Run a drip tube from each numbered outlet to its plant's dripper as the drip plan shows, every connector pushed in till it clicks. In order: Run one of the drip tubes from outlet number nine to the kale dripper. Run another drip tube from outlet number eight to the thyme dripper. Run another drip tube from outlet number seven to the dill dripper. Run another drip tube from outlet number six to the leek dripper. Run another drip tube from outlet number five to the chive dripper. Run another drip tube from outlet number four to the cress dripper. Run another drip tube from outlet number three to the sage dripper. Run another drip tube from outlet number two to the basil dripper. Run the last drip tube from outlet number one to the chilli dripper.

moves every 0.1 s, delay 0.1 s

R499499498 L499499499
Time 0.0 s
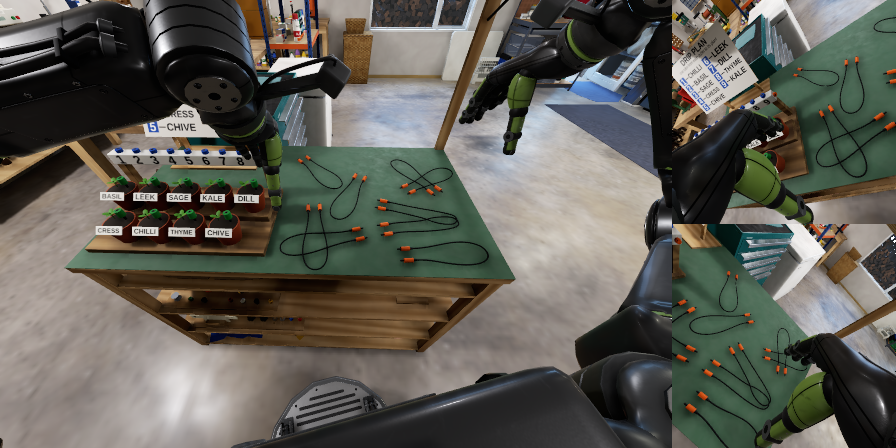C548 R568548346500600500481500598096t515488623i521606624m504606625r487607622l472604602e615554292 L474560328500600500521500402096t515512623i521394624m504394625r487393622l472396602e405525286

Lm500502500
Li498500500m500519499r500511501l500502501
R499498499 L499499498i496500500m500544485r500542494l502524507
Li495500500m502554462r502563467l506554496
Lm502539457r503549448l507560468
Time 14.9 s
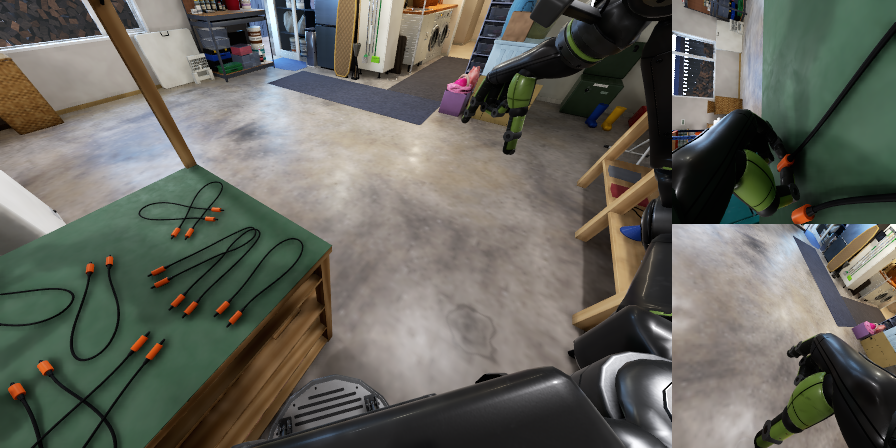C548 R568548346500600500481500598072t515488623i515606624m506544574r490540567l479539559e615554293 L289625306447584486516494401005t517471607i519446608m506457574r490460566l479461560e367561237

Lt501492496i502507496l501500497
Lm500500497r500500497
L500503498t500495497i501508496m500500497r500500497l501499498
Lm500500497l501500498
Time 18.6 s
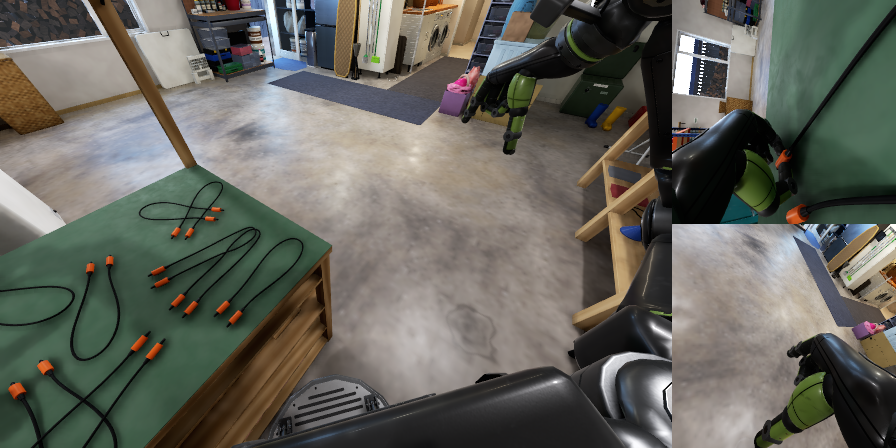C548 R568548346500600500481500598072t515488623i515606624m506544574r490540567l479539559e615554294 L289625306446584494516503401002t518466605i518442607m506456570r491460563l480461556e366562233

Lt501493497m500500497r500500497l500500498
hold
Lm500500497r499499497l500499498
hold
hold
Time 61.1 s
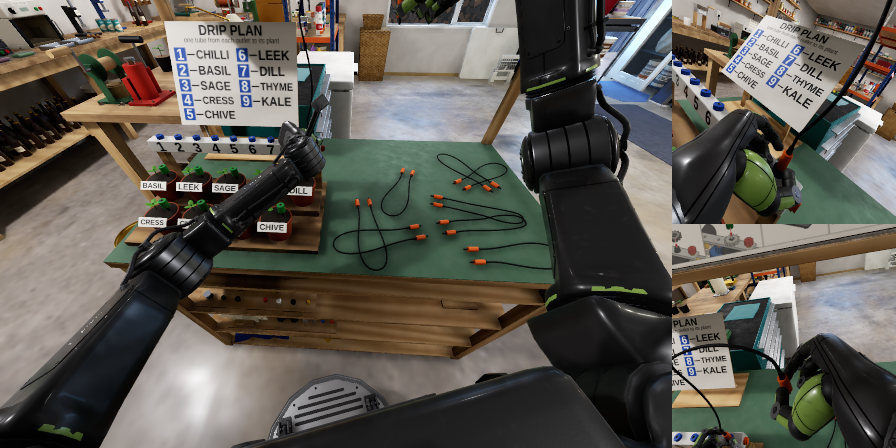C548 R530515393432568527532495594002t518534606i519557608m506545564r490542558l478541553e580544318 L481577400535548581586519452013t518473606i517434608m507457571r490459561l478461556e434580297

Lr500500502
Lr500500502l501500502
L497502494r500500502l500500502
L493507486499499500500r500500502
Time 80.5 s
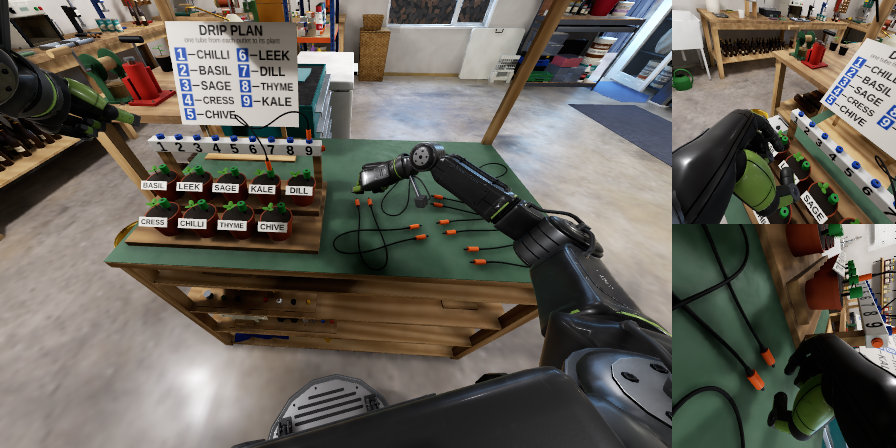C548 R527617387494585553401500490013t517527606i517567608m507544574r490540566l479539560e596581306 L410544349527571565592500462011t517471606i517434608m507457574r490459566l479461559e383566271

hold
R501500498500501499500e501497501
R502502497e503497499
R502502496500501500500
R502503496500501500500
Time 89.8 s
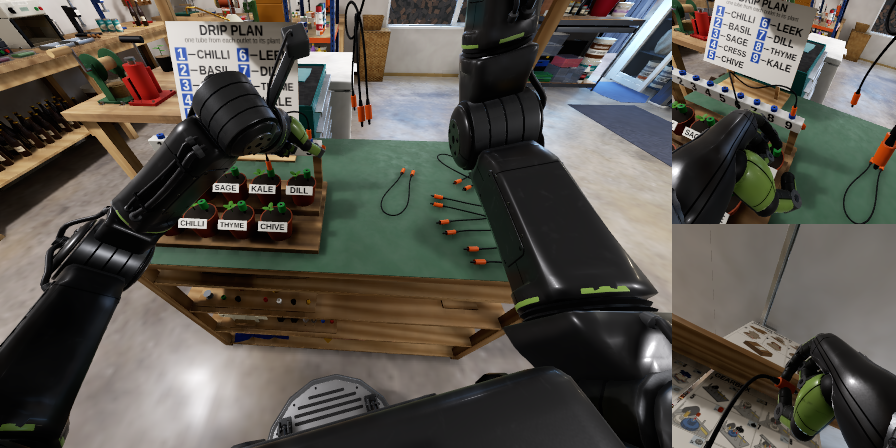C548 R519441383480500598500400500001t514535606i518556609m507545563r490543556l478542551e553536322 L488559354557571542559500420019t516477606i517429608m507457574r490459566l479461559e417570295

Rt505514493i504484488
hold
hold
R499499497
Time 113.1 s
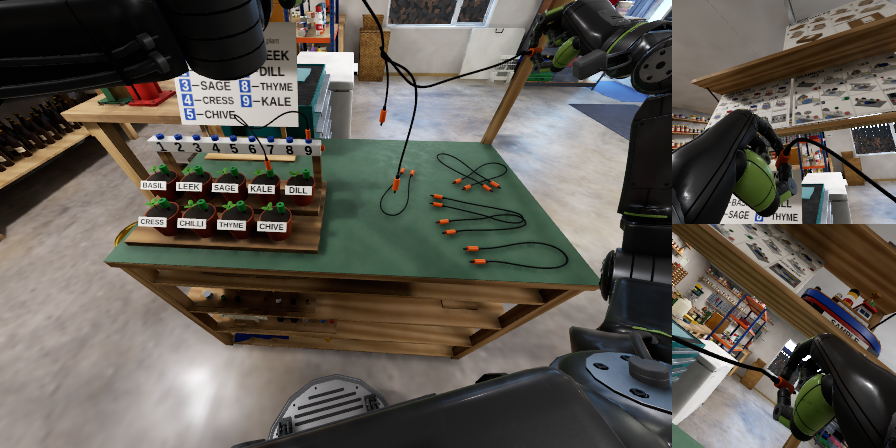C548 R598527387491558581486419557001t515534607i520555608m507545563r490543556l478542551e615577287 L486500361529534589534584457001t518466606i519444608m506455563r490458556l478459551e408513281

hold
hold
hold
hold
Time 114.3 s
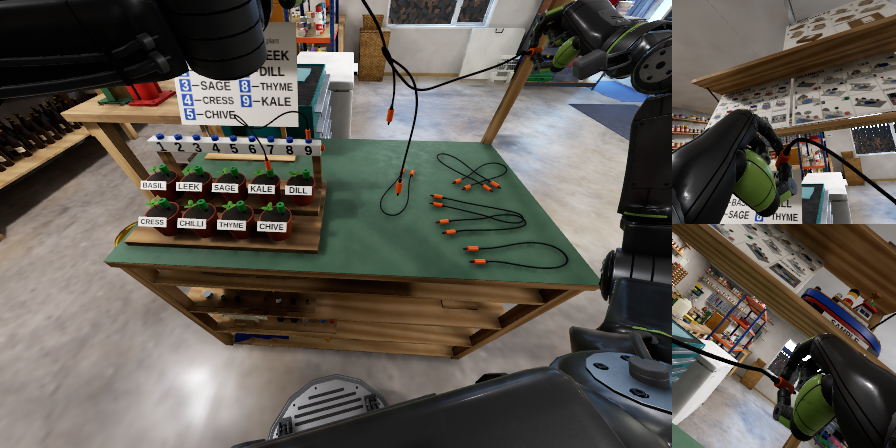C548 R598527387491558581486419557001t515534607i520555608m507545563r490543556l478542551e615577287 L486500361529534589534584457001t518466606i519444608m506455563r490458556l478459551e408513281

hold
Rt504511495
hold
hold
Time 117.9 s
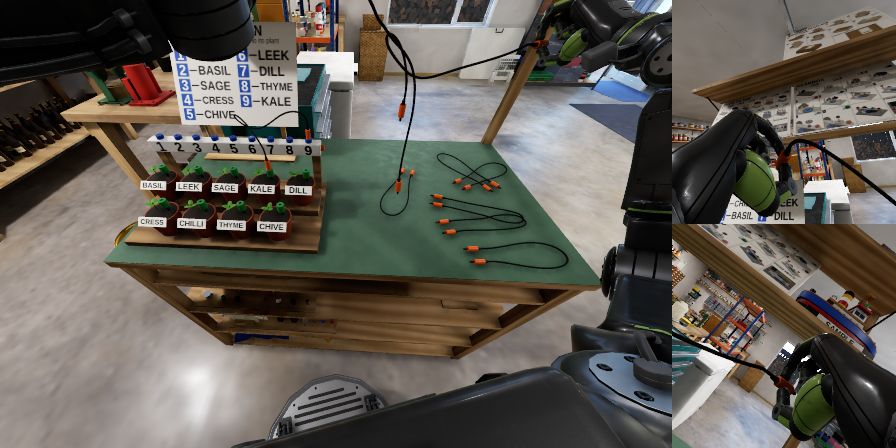C548 R600524387490556582487418555001t516534607i520555608m507545563r490543556l478542551e615575288 L484493361529531591530587461001t517466606i519444608m506455563r490458556l478459551e407511278

R514467501506500501500 L485451491511502507500e492490486
R517465501506500502500 L483450492511502507500e493490485
R518465501506499502500 L482451492511501507500e493492486
R519466500506499501500 L480453491510500507500e494492487
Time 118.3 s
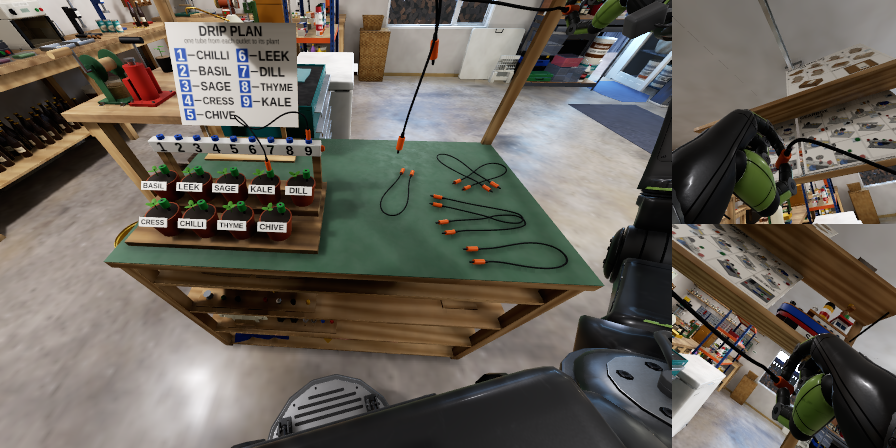C548 R607511388488550586488413548001t516534607i520555608m507545563r490543556l478542551e614569292 L478472358529520594519595474001t517466606i519444608m506455563r490458556l478459551e403507272

R519469500506500501500 L479457491509500507500e494493487
R518473499506500502500 L477463491508499505500e495494488
R517478498506500502500 L478468492507498504500e496495490
R517481498505500501500 L479473493505498504500e497496491
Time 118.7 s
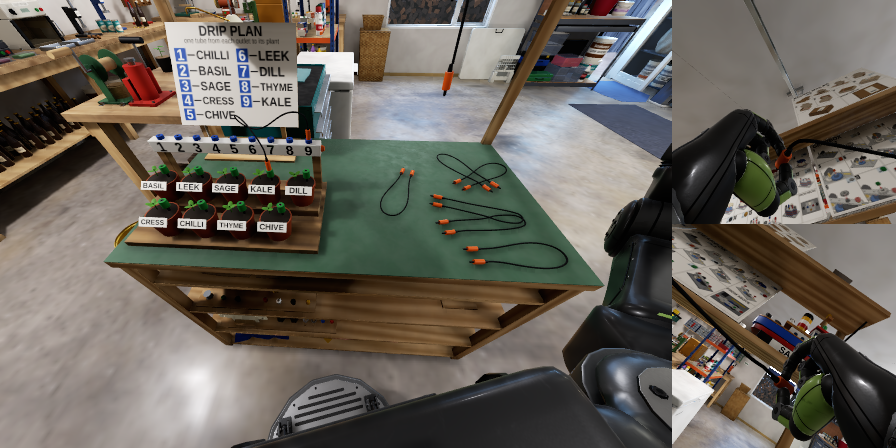C548 R617496389486541590490409540001t516534607i520555608m507545563r490543556l478542551e611559297 L468452355526509596509599489001t517466606i519444608m506455563r490458556l478459551e400503264

R517484498504500501500 L480477494504498503500e497497492
R515486497503500501500 L482480494504498502500e498497493
R513488497503500500500 L483483494503498502500
R511490497503500500500 L485485495503498502500
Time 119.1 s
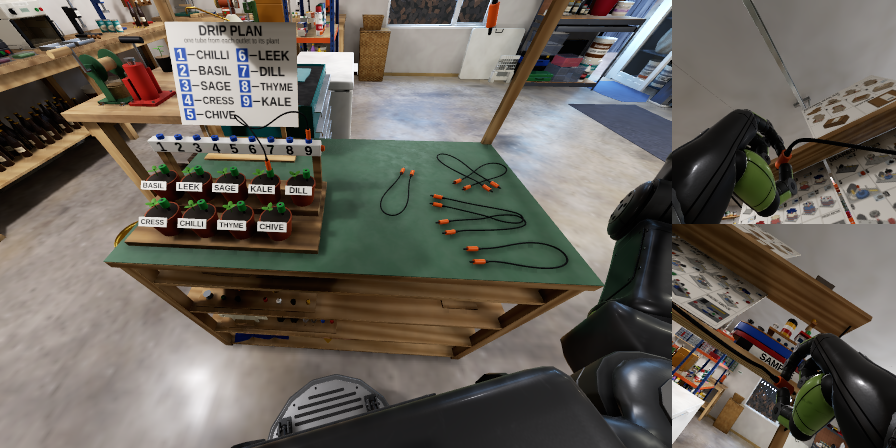C548 R624490388485536592491407535001t516534607i520555608m507545563r490543556l478542551e610555299 L461443353523505597504600494001t517466606i519444608m506455563r490458556l478459551e399502262

R510491497503500501500 L486486495503498501500
R509492497 L488488495502498501500
R507492498502500500500 L489489496502498501500
R506492498502500500500 L490490496502498501500
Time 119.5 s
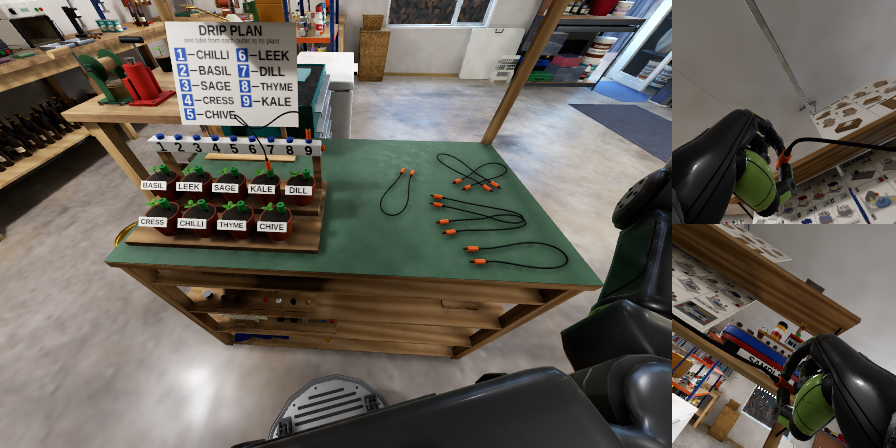C548 R629487388484533593492406532001t516534607i520555608m507545563r490543556l478542551e610551299 L455437352520502598502600498001t517466606i519444608m506455563r490458556l478459551e398501259

R506493498 L491491496
L494494497501500501500
R500498498
L499500498500500500500t502490496i502513491
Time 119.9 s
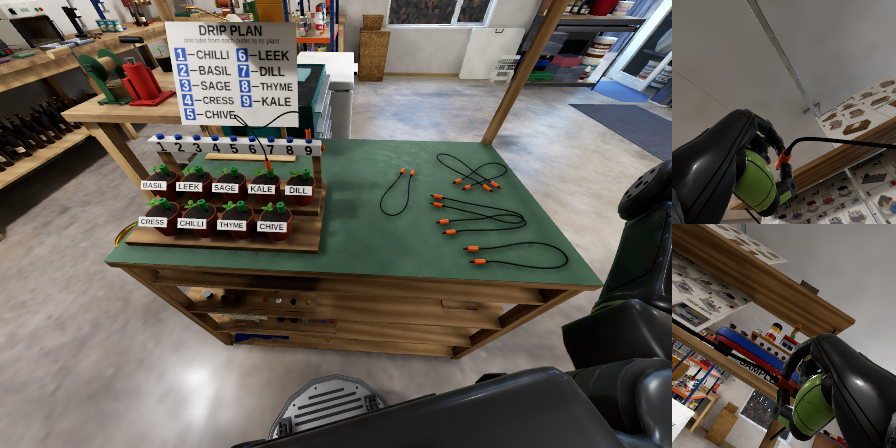C548 R631485388484531594492405530001t516534607i520555608m507545563r490543556l478542551e609548300 L452434351518500598500600500001t517466606i519444608m506455563r490458556l478459551e398500258

hold
R499498498501500500500 L499499498
hold
hold
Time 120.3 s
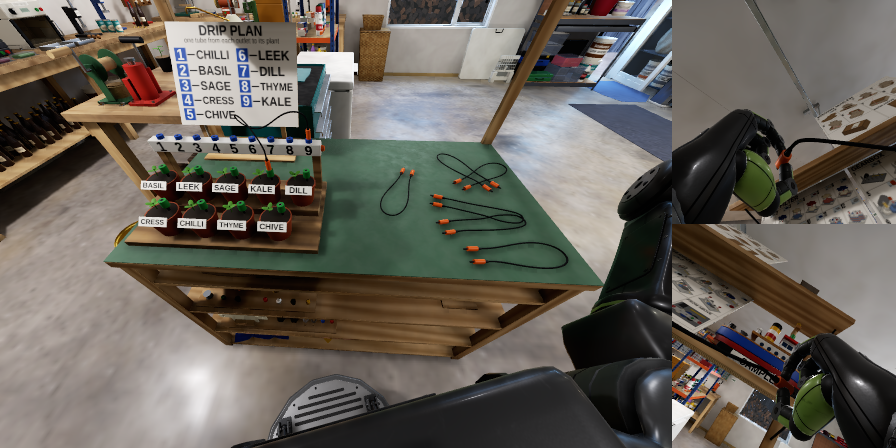C548 R631485388484531594492405530001t516534607i520555608m507545563r490543556l478542551e609548300 L452434351518500598500600500001t518466607i520444608m506455563r490458556l478459551e398500258

hold
hold
hold
R501498498 L497498498
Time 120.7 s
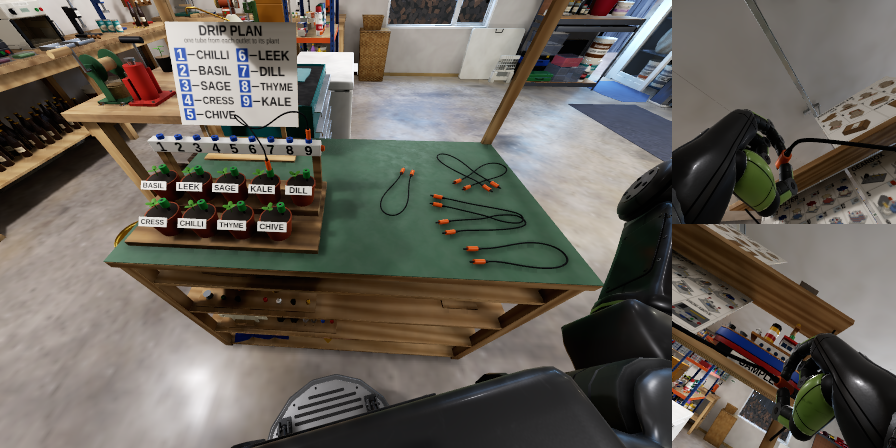C548 R631485388484531594492405530001t516534607i520555608m507545563r490543556l478542551e609548300 L452434351518500598500600500001t518466607i520444608m506455563r490458556l478459551e398500258

R503498499 L494498497
R503498499 L493497496
R502499499 L493497496
R503498499 L493497497
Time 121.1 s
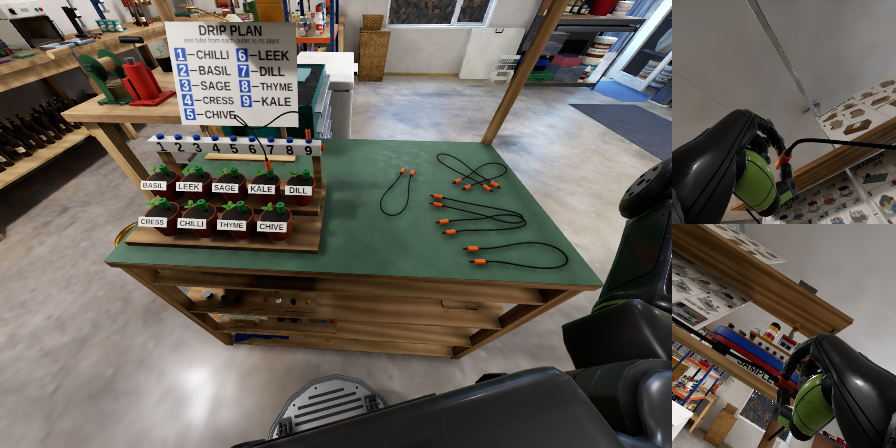C548 R633485388484531594492405530001t516534607i520555608m507545563r490543556l478542551e609547300 L450433351518500598500600500001t518466607i520444608m506455563r490458556l478459551e397500258

R504498499 L493498497
R503498499 L493498497
R503498499 L493497497
R503498499 L493497497
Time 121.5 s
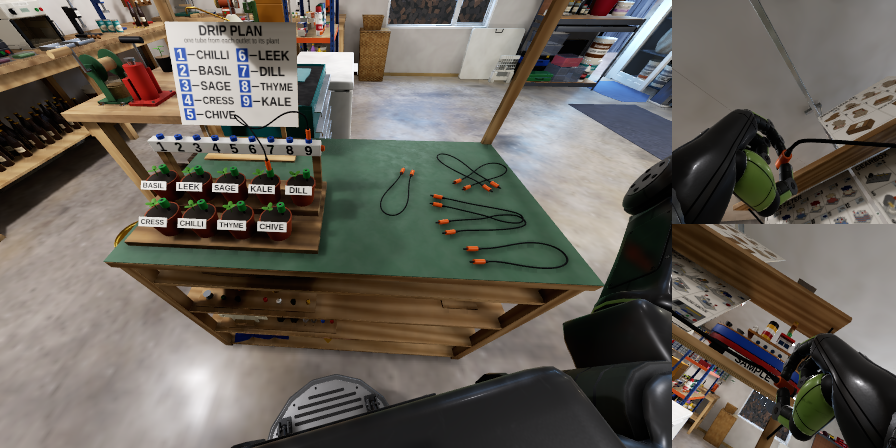C548 R635485388484531594492405530001t516534607i520555608m507545563r490543556l478542551e608545300 L448433350518500598500600500002t518466607i520444608m506455563r490458556l478459551e396501257

R503498499 L493497497
R503499499 L493497497
R503498499 L493498497
R504498499 L493498496
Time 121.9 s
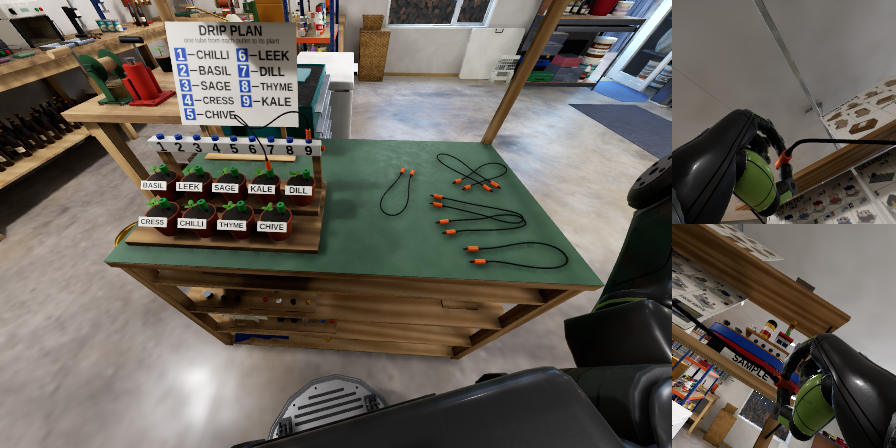C548 R637485389484531594492405530001t516534607i520555608m507545563r490543556l478542551e608543300 L445432350518500598500600500002t518466607i520444608m506455563r490458556l478459551e395501256

R504498499 L493497496t503489495e499497495
R503499499 L494497497
R503498499 L494497497
R503498499 L494498497
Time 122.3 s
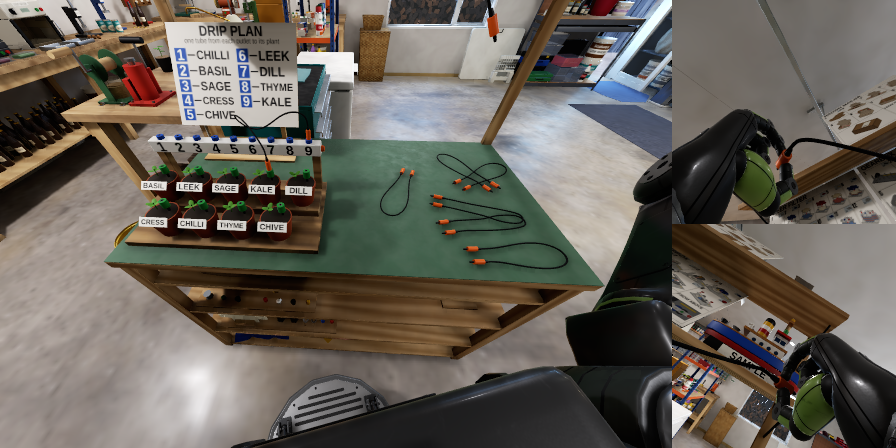C548 R638485389484531594492405530001t516534607i520555608m507545563r490543556l478542551e608541299 L443431349518500598500600500002t519466607i520445608m506455563r490458556l478459551e395501254

R503498500 L494498497
R503498499 L493498497
R502498499 L493497497
hold
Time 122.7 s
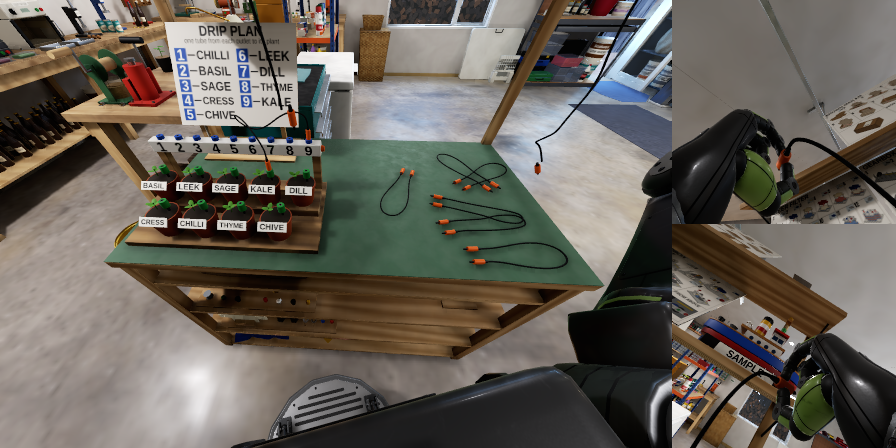C548 R641485390484531594492405530001t516534607i520555608m507545563r490543556l478542551e608537299 L440431349518500598500600500002t519467607i520445607m506455563r490458556l478459551e394501253

Lt501493497i501509494r499499500
Lt500496498i500506496l500499499
hold
hold
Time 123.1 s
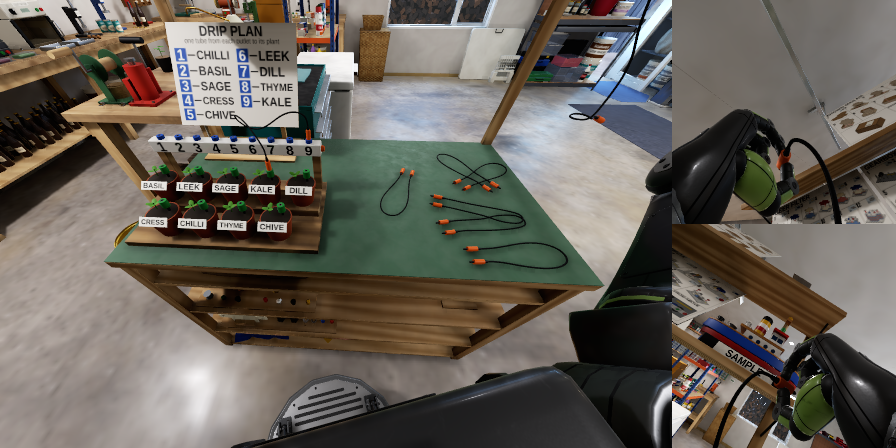C548 R641485390484531594492405530001t516534607i520555608m507545563r490543556l478542551e608537299 L440431349518500598500600500002t519467607i519444607m506455563r489457556l478458551e394501253

Li501506497
hold
hold
hold
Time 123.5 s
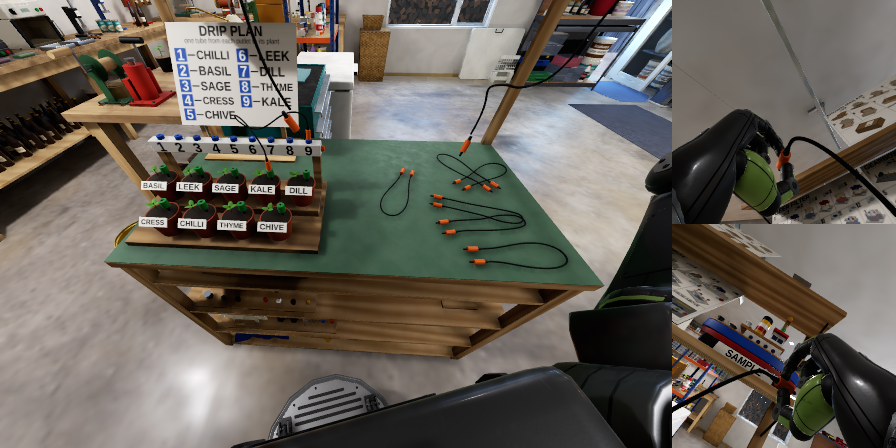C548 R641485390484531594492405530001t516534607i520555608m507545563r490543556l478542551e608537299 L440431349518500598500600500002t519467607i519444608m506455563r489457556l478458550e394501253

hold
hold
Li501507496
Lt499495497
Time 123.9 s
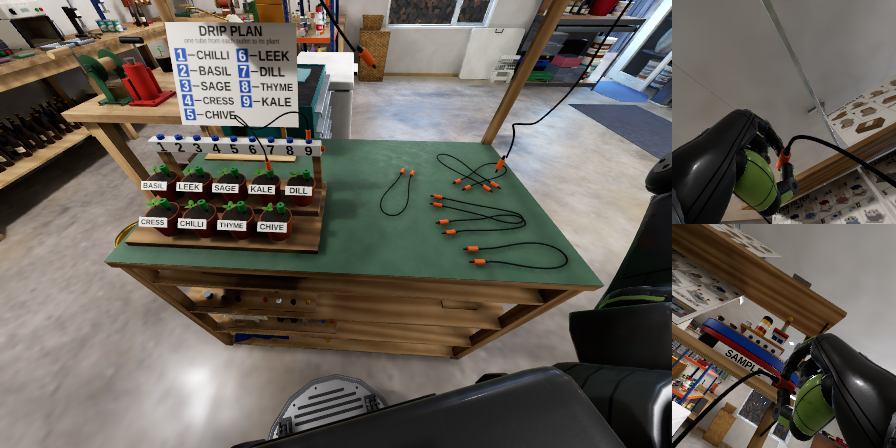C548 R641485390484531594492405530001t516534607i520555608m507545563r490543556l478542551e608537299 L440431349518500598500600500002t519467607i519444608m506455563r489457556l478458550e394501253

Li502508496
Lt500494497
hold
Li501509495
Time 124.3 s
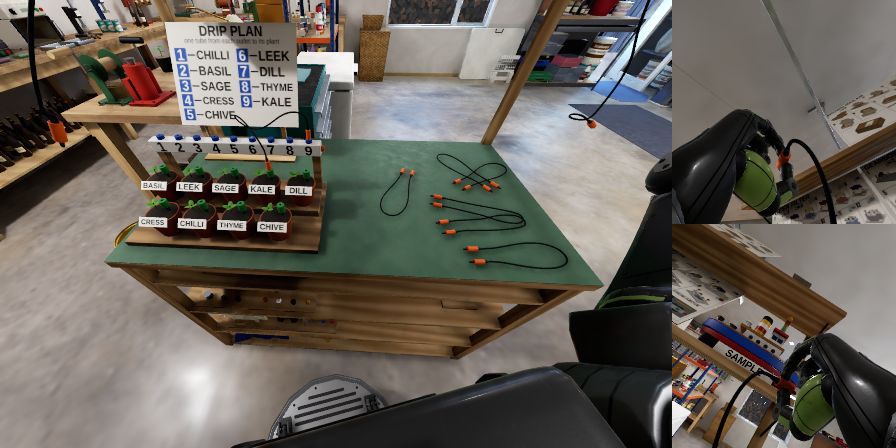C548 R641485390484531594492405530001t516534607i520555608m507545563r490543556l478542551e608537299 L440431349518500598500600500002t519467607i520444608m506455563r489457556l478458550e394501253

hold
Lt500493497
hold
hold
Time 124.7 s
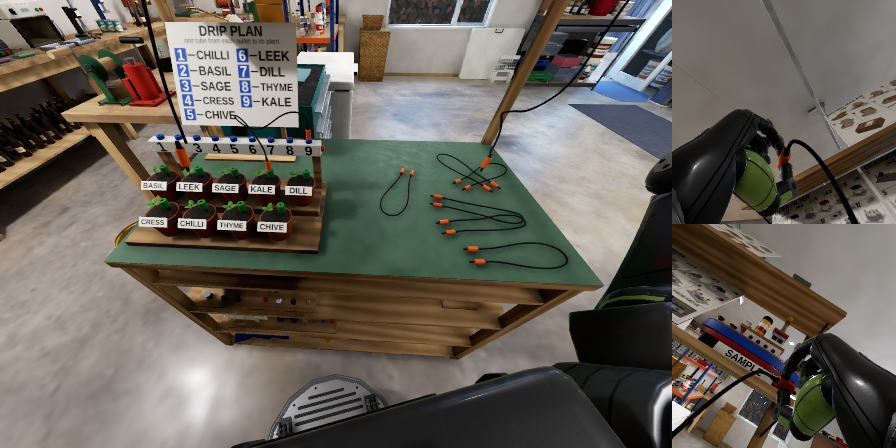C548 R641485390484531594492405530001t516534607i520555608m507545563r490543556l478542551e608537299 L440431349518500598500600500002t518467607i520444608m506455563r489457556l478458550e394501253

Lt501492496
Li501510494
hold
hold
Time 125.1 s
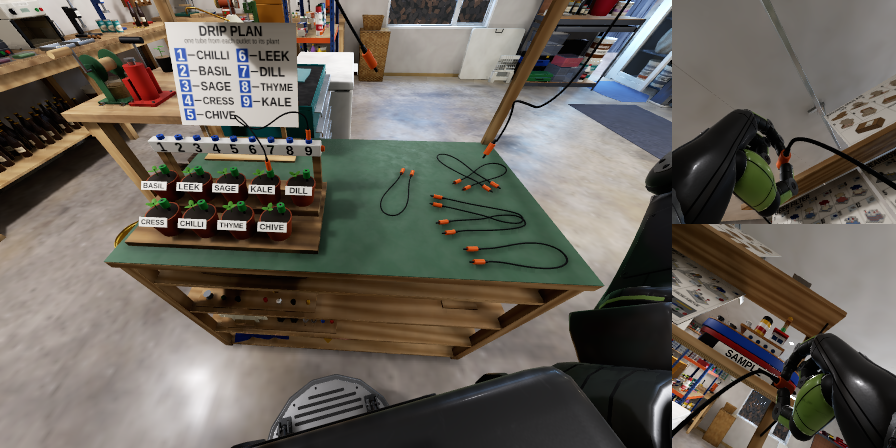C548 R641485390484531594492405530001t516534607i520555608m507545563r490543556l478542551e608537299 L440431349518500598500600500002t518467607i519444608m506455563r489457556l478458550e394501253

Lt501491496
hold
hold
Lt501491495i502511493
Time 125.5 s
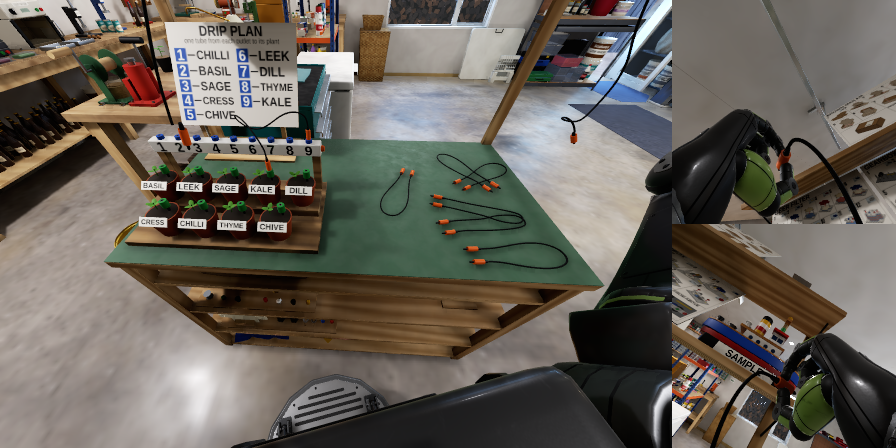C548 R641485390484531594492405530001t516534607i520555608m507545563r490543556l478542551e608537299 L440431349518500598500600500002t519467607i519444608m506455563r489457556l478458550e394501253

hold
Lt501490495
hold
Lt501492496i497510494
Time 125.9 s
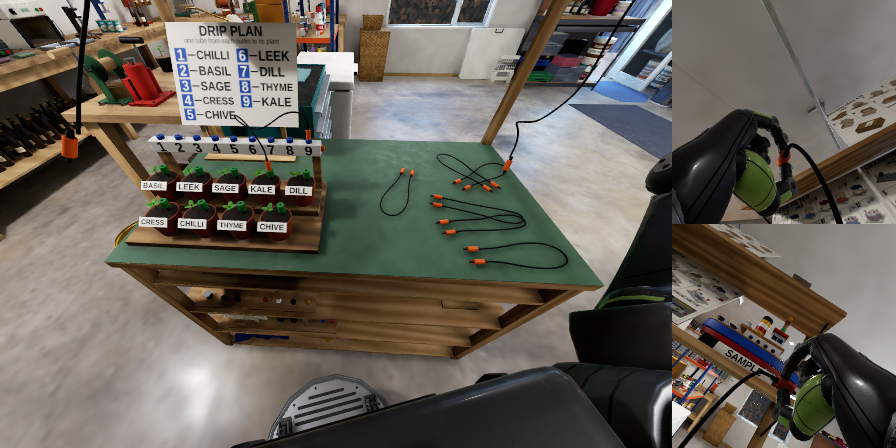C548 R641485390484531594492405530001t516534607i520555608m507545563r490543556l478542551e608537299 L440431349518500598500600500001t518466606i523445607m506455563r489457556l478458550e394501253

Lt502496498i497506496
hold
hold
Lt502497498i499507496
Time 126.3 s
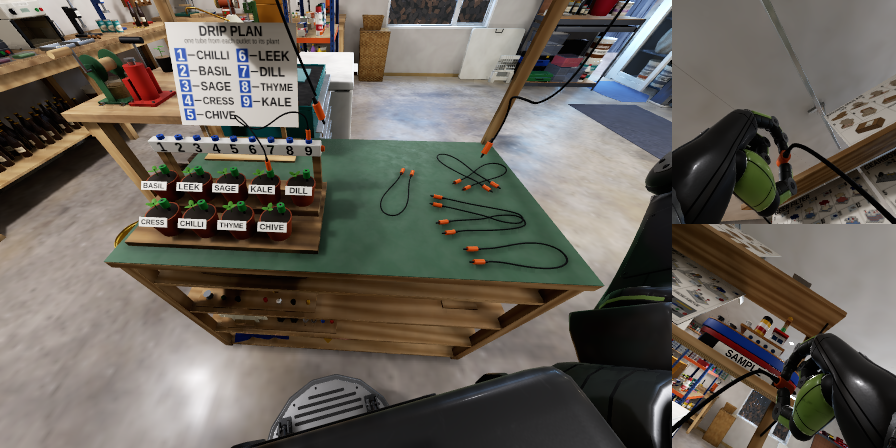C548 R641485390484531594492405530001t516534607i520555608m507545563r490543556l478542551e608537299 L440431349518500598500600500002t518466606i520444608m506455563r489457556l478458550e394501253

hold
hold
hold
hold
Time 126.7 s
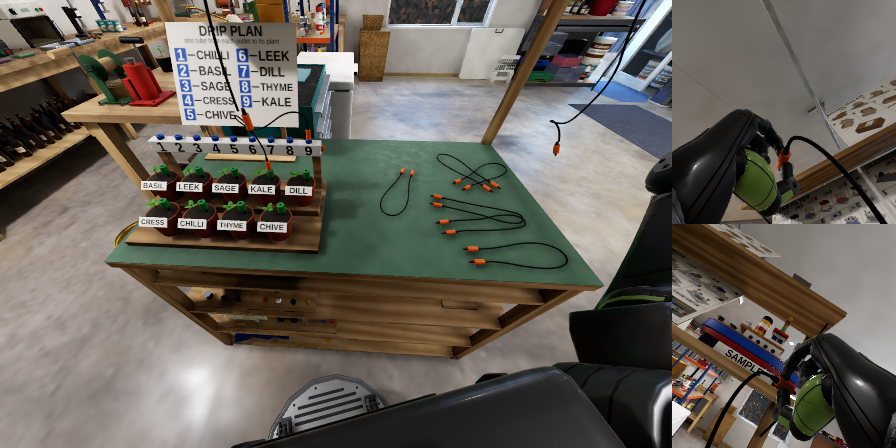C548 R641485390484531594492405530001t516534607i520555608m507545563r490543556l478542551e608537299 L440431349518500598500600500002t520466606i519444608m506455563r489457556l478458550e394501253

hold
Lt500495498i501507497
hold
hold
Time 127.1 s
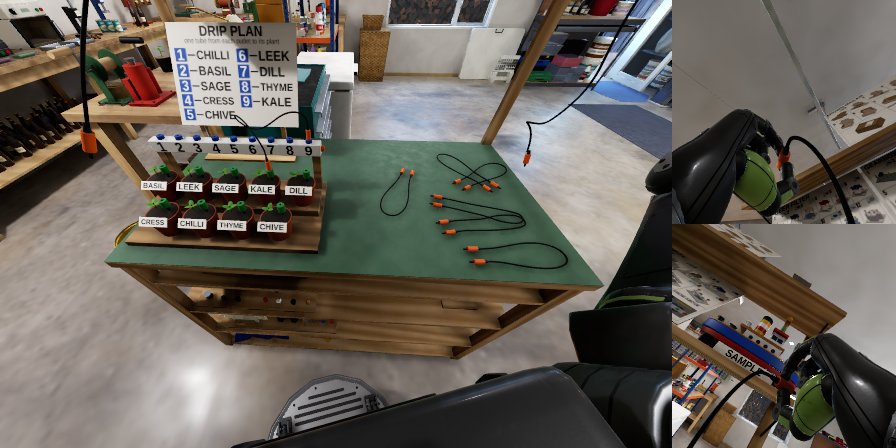C548 R641485390484531594492405530001t516534607i520555608m507545563r490543556l478542551e608537299 L440431349518500598500600500002t520466607i519444608m506455563r489457556l478458550e394501253

Lt500494497i501508496
hold
hold
Lt500493496i502508495
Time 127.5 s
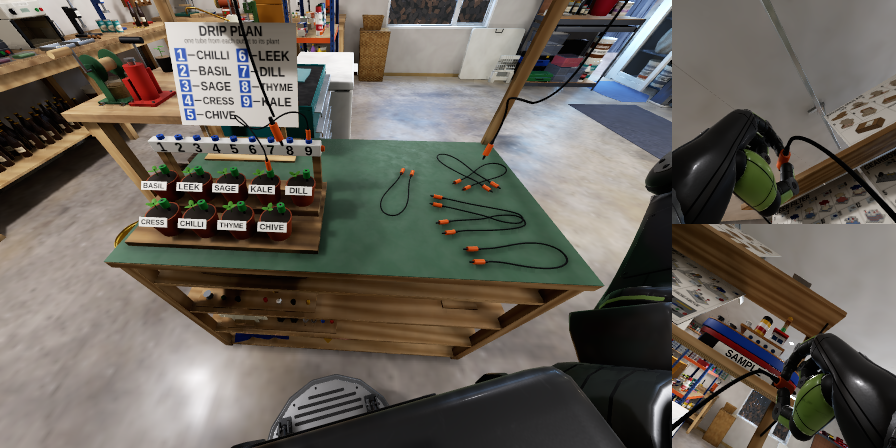C548 R641485390484531594492405530001t516534607i520555608m507545563r490543556l478542551e608537299 L440431349518500598500600500002t519467607i519444608m506455563r489457556l478458550e394501253

hold
Li502509495
hold
Lt500492496
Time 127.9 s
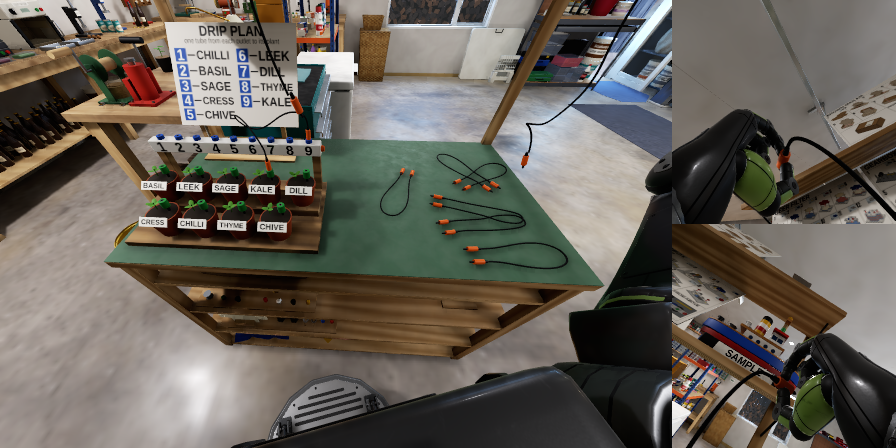C548 R641485390484531594492405530001t516534607i520555608m507545563r490543556l478542551e608537299 L440431349518500598500600500002t519466606i520444608m506455563r489457556l478458550e394501253

hold
Li501510494
hold
hold
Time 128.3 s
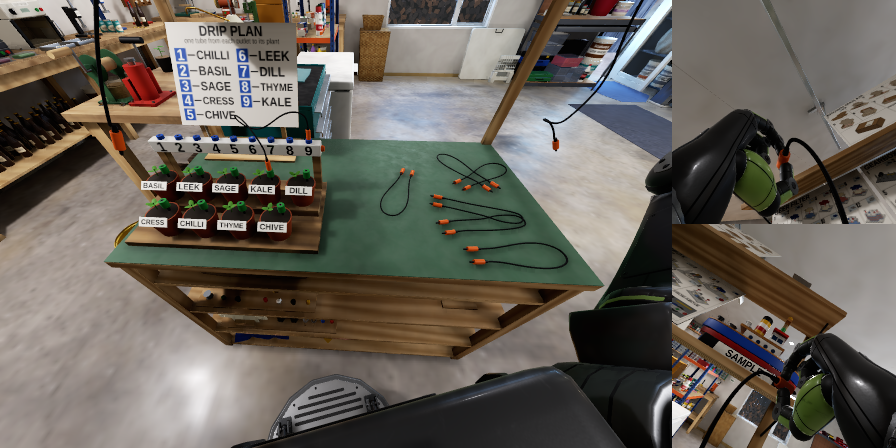C548 R641485390484531594492405530001t516534607i520555608m507545563r490543556l478542551e608537299 L440431349518500598500600500002t519466606i519444608m506455563r489457556l478458550e394501253

Lt501491496
hold
hold
Li502511494
